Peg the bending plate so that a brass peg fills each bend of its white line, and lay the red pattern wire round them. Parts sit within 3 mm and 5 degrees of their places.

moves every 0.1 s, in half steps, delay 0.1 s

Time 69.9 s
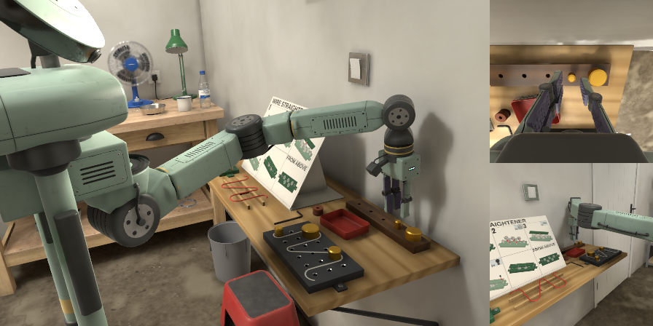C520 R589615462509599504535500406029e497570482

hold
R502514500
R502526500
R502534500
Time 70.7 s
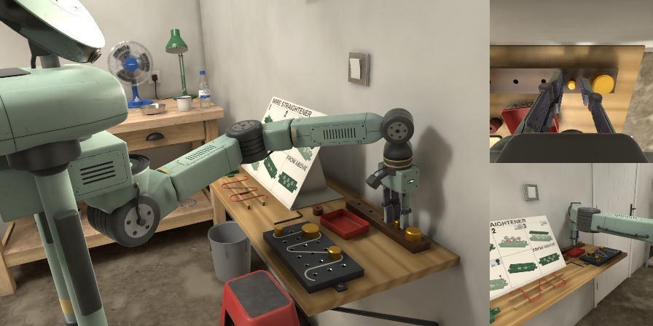C520 R589624462510599504535500407029e497573483

hold
hold
R500500500500500500478
hold
hold
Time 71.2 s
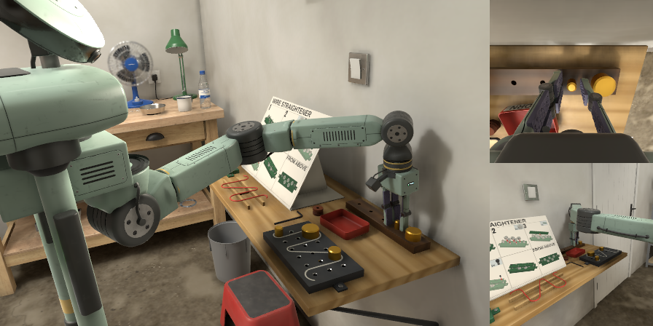C520 R589625462510599504536500407028e497574483

hold
hold
hold
hold
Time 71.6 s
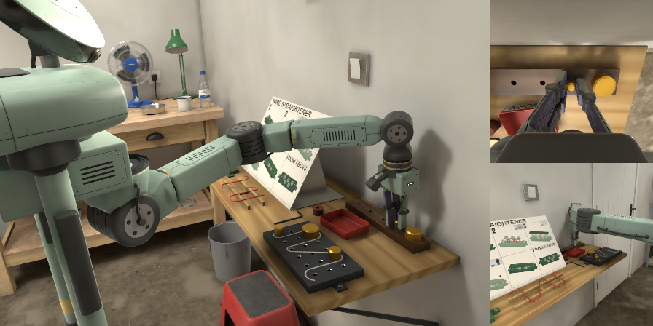C520 R589625462510599504536500407015e497574483

hold
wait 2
R500478500
R496456498
R482438495
